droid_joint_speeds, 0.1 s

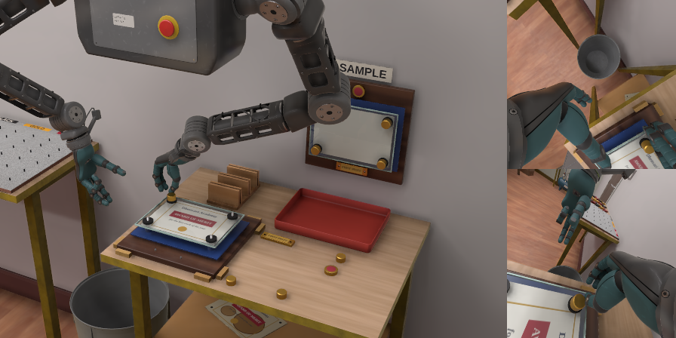R joints 33 15 -110 95 0 -41 46, 171 120 76, 0 0 -100, 31 95 0, 18, tips 16 37 121, 23 70 125, 6 70 125, -10 40 66. L joints -58 44 -7 115 50 -42 97, 90 241 95, 0 -87 -50, 0 -50 87, 96, tips 15 12 123, 24 -106 124, 6 -106 125, -10 -41 66. Torso joints 611. Base. Camera -1231 -765 1025, 80 36 -47, 42 -91 1

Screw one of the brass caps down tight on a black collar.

[-0.05, 0.09, -0.03, 0.11, -0.09, -0.04, 0.00, 0.74, 0.009, -0.016, 0.003, 0.000, -0.013, 0.007, 0.000, -0.015, 0.000, 0.000, 0.000, 0.000, 0.00, 0.01, 0.01, 0.00, 0.01, 0.00, 0.00, 0.00, 0.000, 0.000, 0.000, 0.000, 0.000, 0.000, 0.000, 0.000, 0.000, 0.000, 0.000, 0.000, 0.000, 0.000, 0.000, 0.00]
